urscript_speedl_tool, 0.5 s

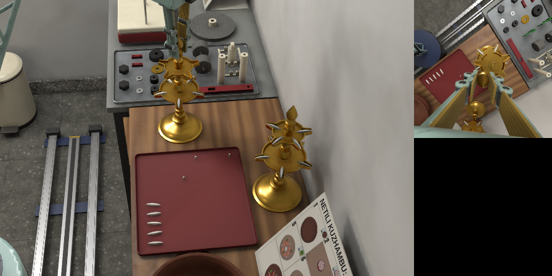R -66 912 1191, 0 100 -1, 59 1 81, 27. Camera 1283, 1 74 68, 100 -2 0

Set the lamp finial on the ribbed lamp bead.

speedl(in_tool([0.041, 0.046, 0.042, 0.00, 0.01, -0.32]), a=5)
rq_move(254)
